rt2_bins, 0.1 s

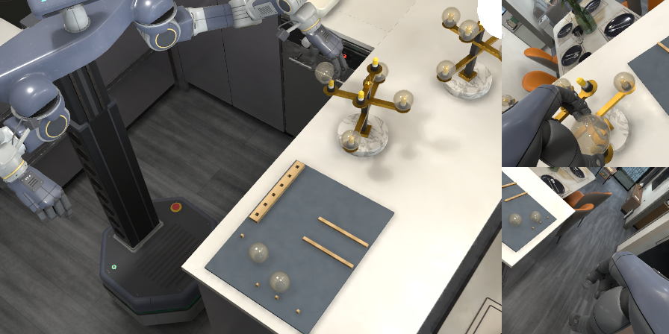R 342 -372 411, 0 0 -100, 99 15 0, 24, tips 15 20 125, 15 74 126, 6 44 75, -10 40 66, -21 40 59. L 508 440 301, 0 0 -100, -99 -13 0, 54, tips 16 -10 124, 23 -79 125, 6 -79 125, -10 -43 56, -22 -42 51. Base. Camera 1264 -625 1614, -43 41 -80, 76 65 -8

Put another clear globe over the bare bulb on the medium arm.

0 128 128 128 128 128 128 192 128 128 128 128 128 128 128 128 128 128 128 128 128 128 128 127 138 131 128 128 128 151 128 128 128 128 128 128 128 128 128 128 128 128 128 128 128 128 128 128
